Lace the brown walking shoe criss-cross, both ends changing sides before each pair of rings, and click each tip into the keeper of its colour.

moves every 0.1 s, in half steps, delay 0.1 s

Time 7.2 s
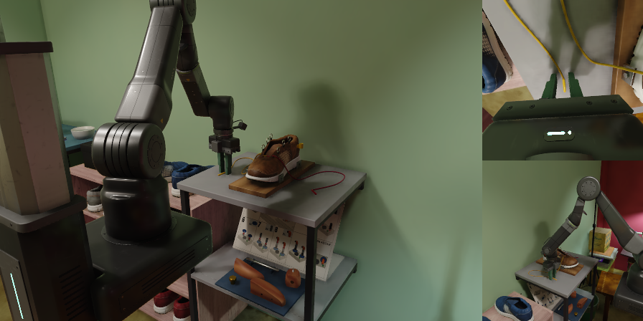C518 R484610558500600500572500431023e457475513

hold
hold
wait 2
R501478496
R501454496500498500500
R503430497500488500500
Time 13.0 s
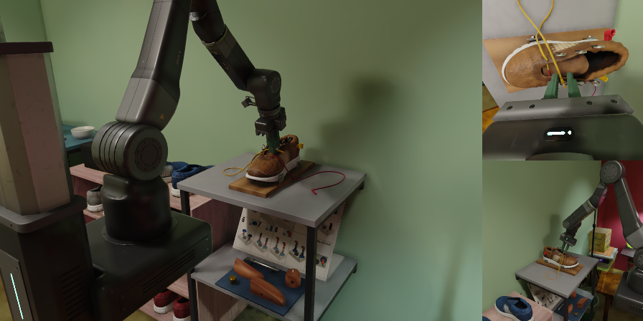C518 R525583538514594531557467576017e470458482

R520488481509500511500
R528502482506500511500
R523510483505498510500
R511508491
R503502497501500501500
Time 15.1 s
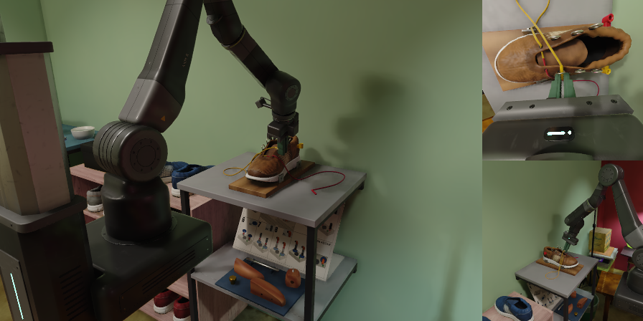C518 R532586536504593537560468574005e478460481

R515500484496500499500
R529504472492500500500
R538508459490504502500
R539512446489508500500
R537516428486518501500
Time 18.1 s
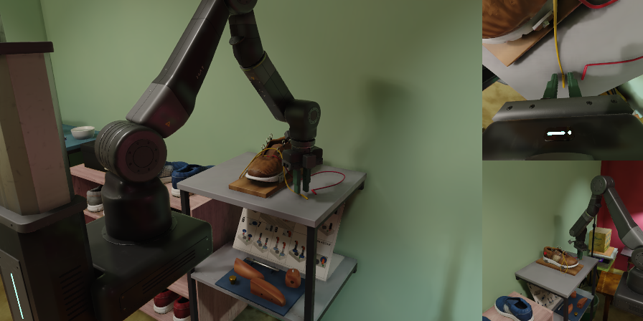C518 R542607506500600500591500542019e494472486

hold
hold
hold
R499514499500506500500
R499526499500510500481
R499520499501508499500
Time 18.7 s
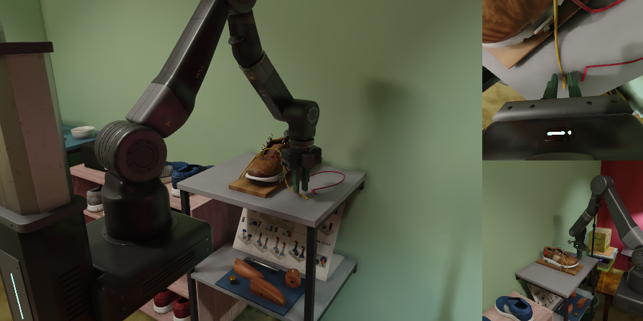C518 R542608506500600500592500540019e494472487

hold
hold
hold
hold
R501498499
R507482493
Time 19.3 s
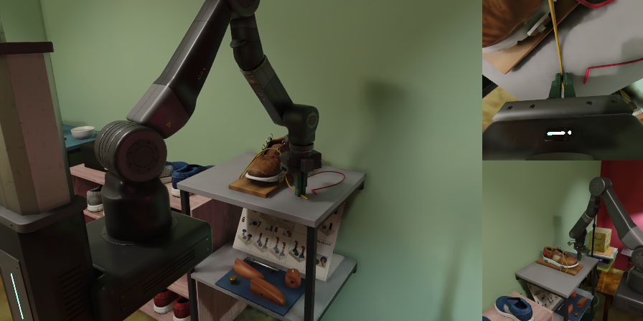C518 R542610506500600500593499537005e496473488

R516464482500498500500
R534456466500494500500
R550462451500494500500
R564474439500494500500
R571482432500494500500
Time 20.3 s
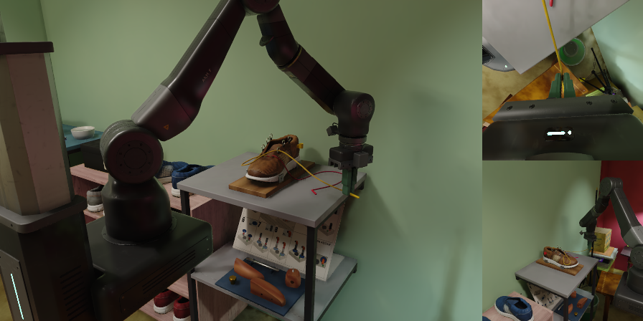C518 R572598478500600500589500546005e507473470

R574488432499494499500
R574486432499494499500
R569486433500494500500
R563488438501494499500
R556488445500494497500
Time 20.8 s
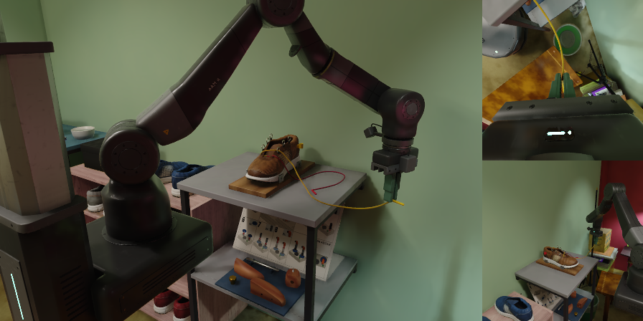C518 R592595460499600500586500551005e517480460

R541490459499496499500
R526494475
R511496488
hold
R497498500
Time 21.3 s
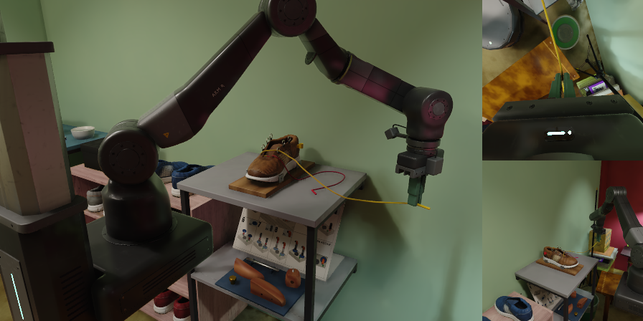C518 R601594452500600500584500554005e523485455

hold
hold
hold
hold
R497496500
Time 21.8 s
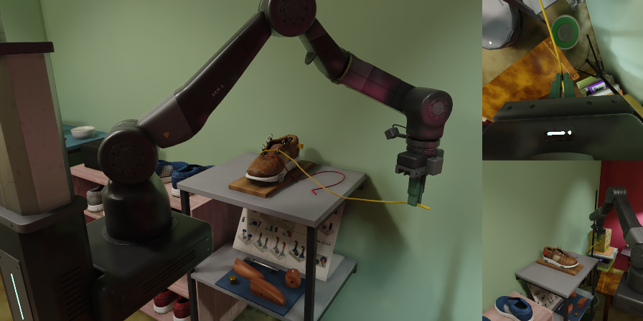C518 R601594452500600500585500553005e523485455

hold
hold
R497498500
hold
hold
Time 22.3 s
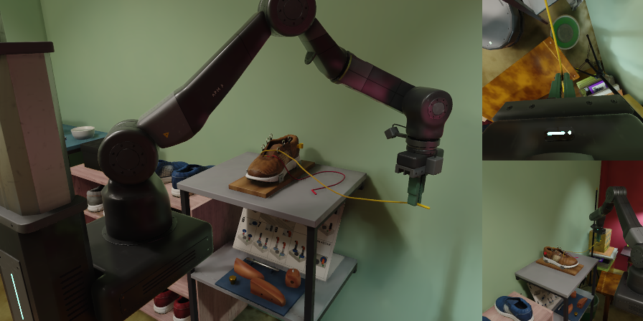C518 R601594452500600500585500553005e523485455

R485490516500512500500
R472480537500528500500
R457468558499542501500
R448464571500552503500
R444460579500558503500
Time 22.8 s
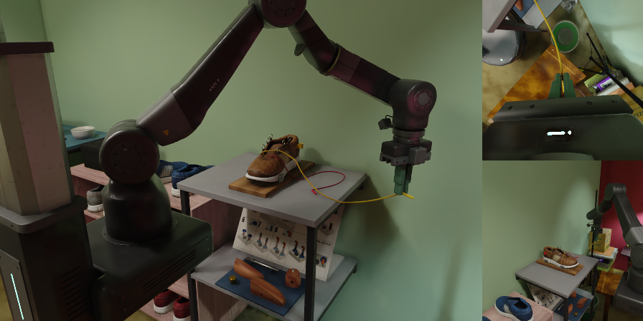C518 R594589462499600500595501531005e518480458

R441458579500562503500
R440458580500562503500
R441460582500562503500
R441460582502562504500
R442458580502562504500
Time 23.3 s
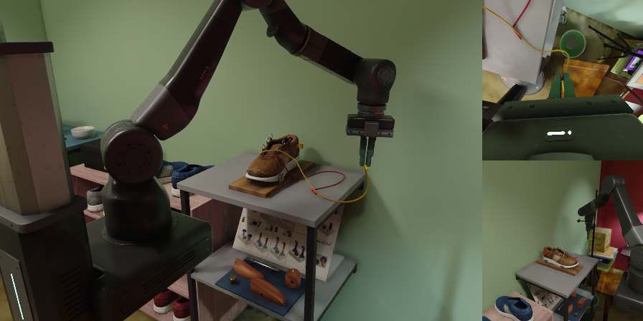C518 R578578484497600501596503474005e505470467

R442458580502562504500
R443460583503562503500
R440464583503566503500
R437468580501572501500
R437478578503582500500
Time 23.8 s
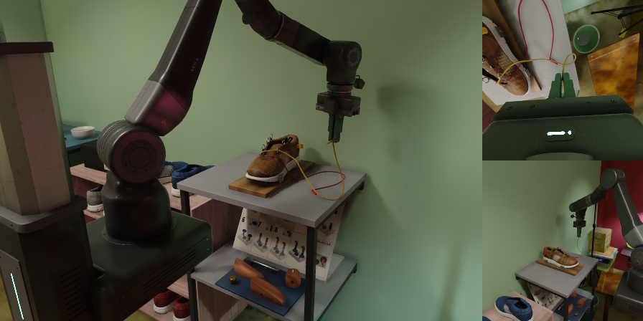C518 R563568507496600505564506423005e491464473

R435490573504590498500
R436504563504594498500
R439514555504594498500
R444520549503594497500
R445524545501594496500
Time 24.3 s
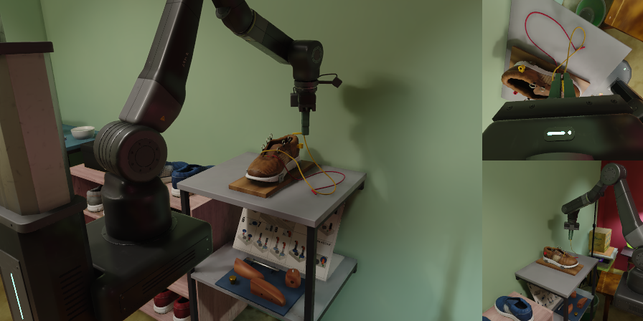C518 R546568525504600508484508402005e479459478

R444526543501588493500
R445524542498578490500
R452518543495552487500
R461514543492526485500
R470510535492510485500
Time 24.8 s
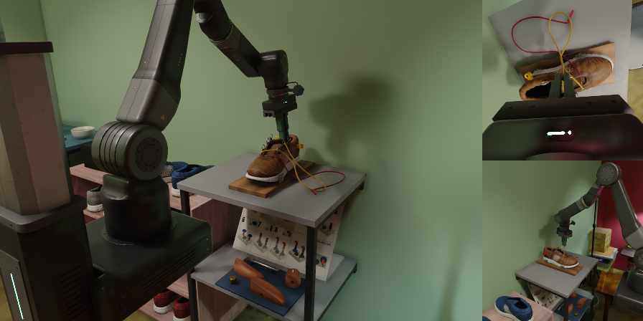C518 R532575538516599499428511432005e471460486

R478506526494504489500
R489502512497500494500
hold
R500498497
hold
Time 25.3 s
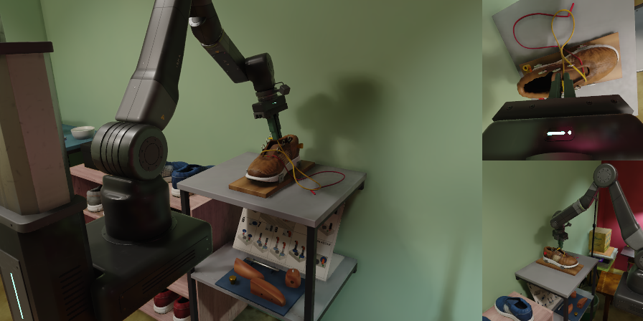C518 R528576543523597495427514433005e468462491

hold
hold
R500500497
hold
hold
R500498497
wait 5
R500506506500496500500
R498514511500488500500
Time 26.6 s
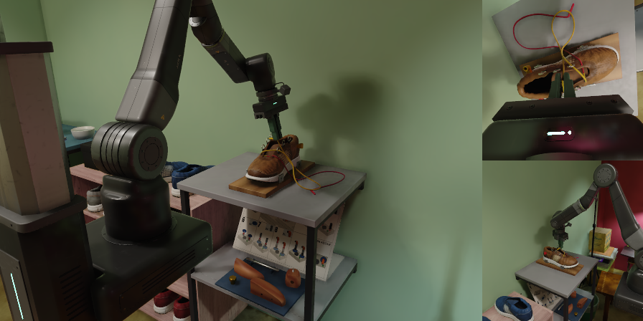C518 R528576542523597495427514433005e468462491

R489516517500480500500
R481512521500476500500
R477508522501476499500
R480506519501478499500
R488504510500486500500
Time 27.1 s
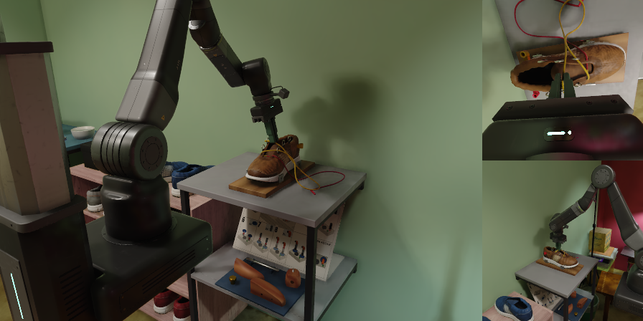C518 R525580548524597499440514421005e467463494

R496500504499496501512
R499500501
R499500499
hold
R500494497
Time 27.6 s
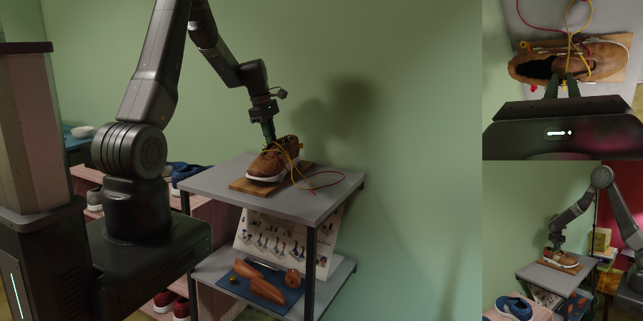C518 R524580549523597500445513418017e466463495

R500482497
R497470497
R485476505
R474492514
R472506518
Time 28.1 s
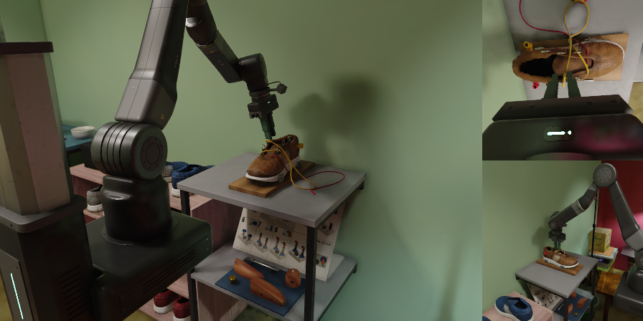C518 R523576550523597500445514418017e465462493

R476512514
R485506508
R494500500
hold
hold
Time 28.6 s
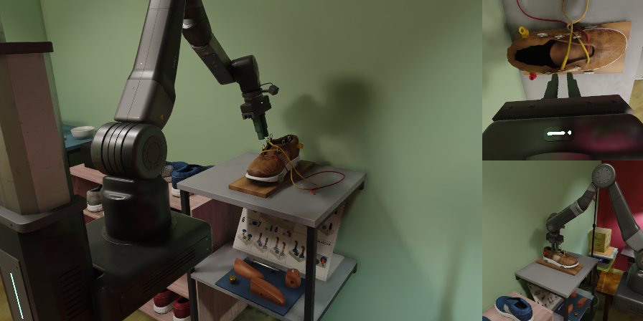C518 R518578553524597500444513418017e463462495

hold
hold
hold
hold
R509492487507516507500
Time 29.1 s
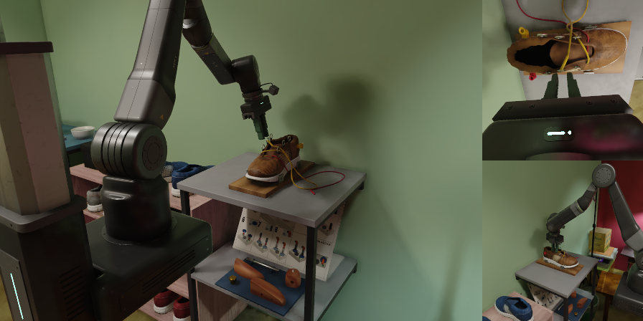C518 R518578553523597500444513418017e463462495

R520484472515534516500
R528486461521542519500
R529494459521542519500
R523508472515530514500
R512520487510516507500
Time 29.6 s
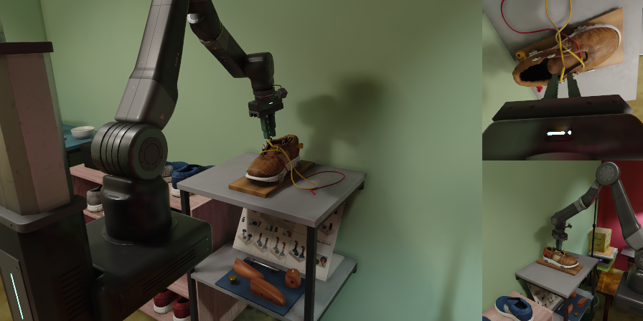C518 R523576546512599508422514439017e467460488

R504528496507506504500
R500526500504502504483
R500516500501500501500
hold
hold
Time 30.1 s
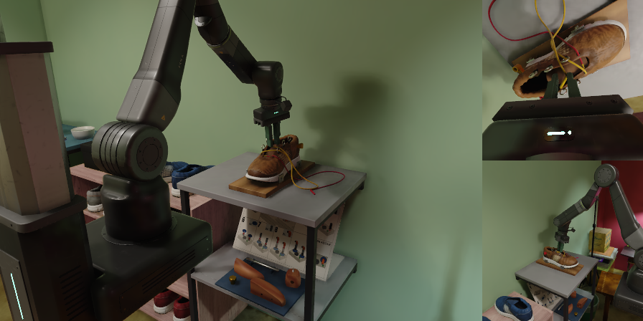C518 R525582545508599514417514446017e471462489

R499498499
hold
hold
hold
hold
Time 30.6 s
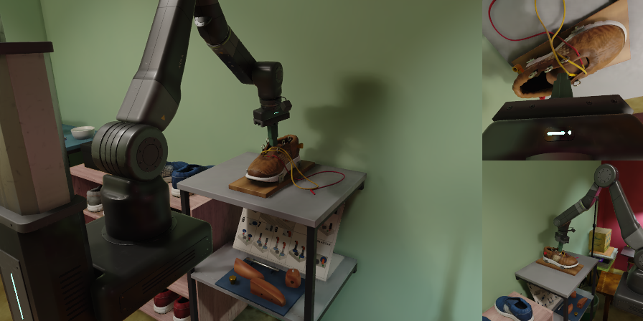C518 R525582545508599513417514446000e471462489

hold
hold
hold
hold
hold
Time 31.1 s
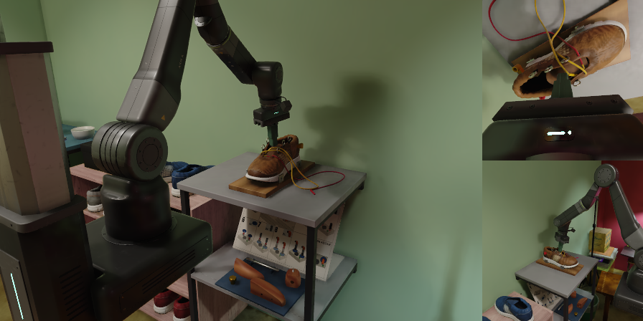C518 R525582545508599513417514446000e471462489

R498492496496480502522
R501482493490460505500
R502476491485446505500
R501476490483440504500
R502480491486450503500
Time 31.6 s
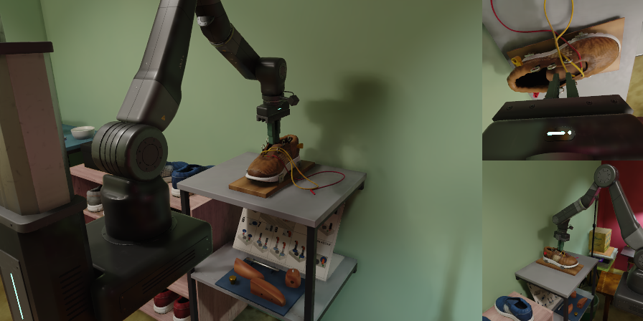C518 R526579544503600508434508426022e472462489

R502484491490466502500
R501492496494482500500
R499496499
hold
hold
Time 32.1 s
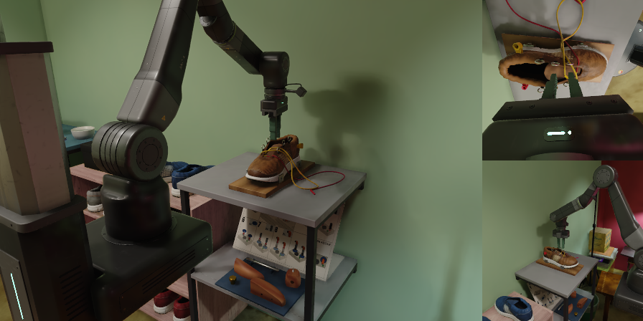C518 R526576542500600500457500410022e472462490

hold
R491510498502486480492
R484522496504472463500
R483524498507470460500
R490526499506474467500
R496524502503484481500
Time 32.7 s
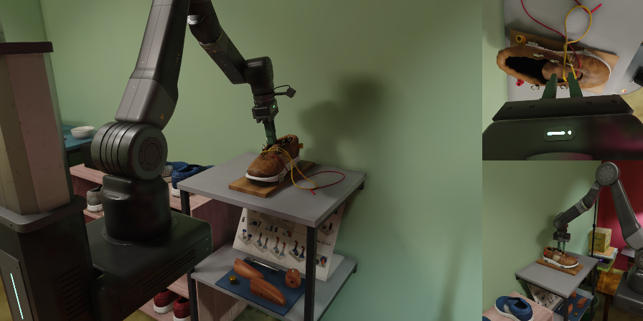C518 R524579542521598504473510404015e466460489

R501522501503494494486
R503512500
hold
hold
R503498497
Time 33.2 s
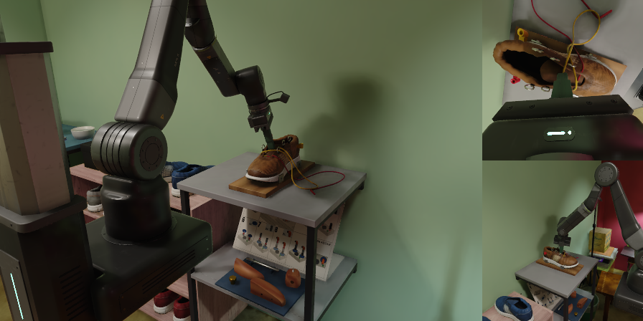C518 R524584543528596508481514403000e466461491

R508490497500500503500
R513482498500500506500
R514478497500502506500
R513474495499502507500
R510462495492502512500
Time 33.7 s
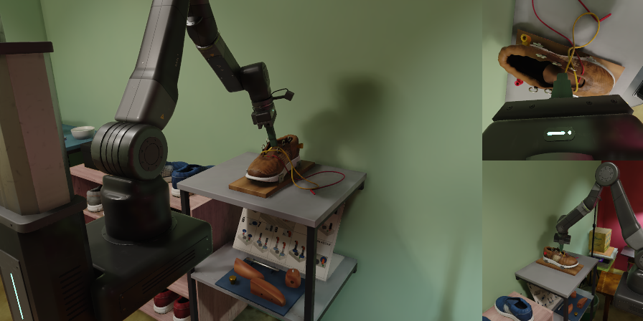C518 R526581542525596508480513403000e467460489

R508452497486502515500
R506456497486502512500
R504466496489502509500
R501480496495502506500
hold
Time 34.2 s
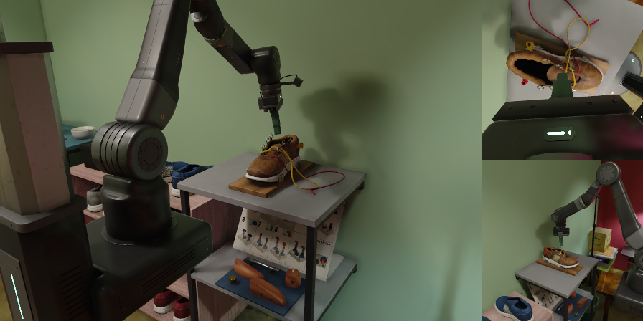C518 R528572542516599499478503403000e468460488

hold
hold
hold
hold
hold
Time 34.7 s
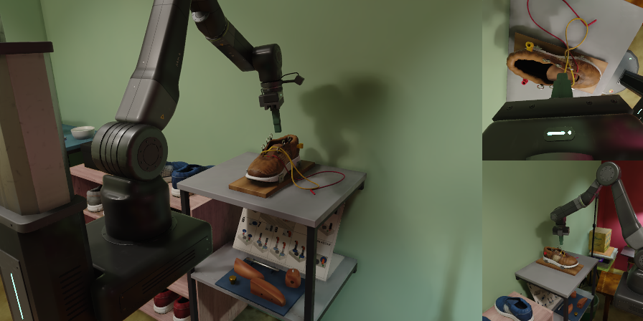C518 R529570542514599497477501403000e468460487

hold
R497506500500528506516
R494516500502558510500
R496522502506576511500
R496522502510582512500
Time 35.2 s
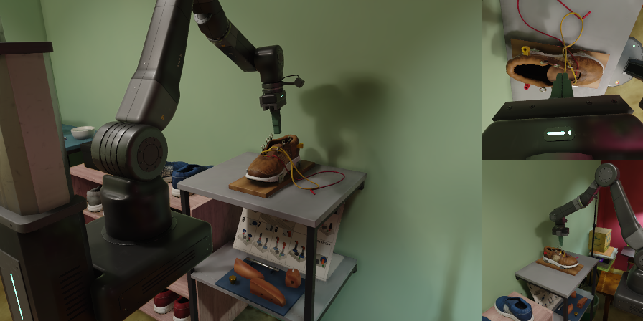C518 R528572542509599496457500410010e470461489

R496516502510570509500
R496512502506550505500
R497506500503526503500
R500502500501508501500
hold
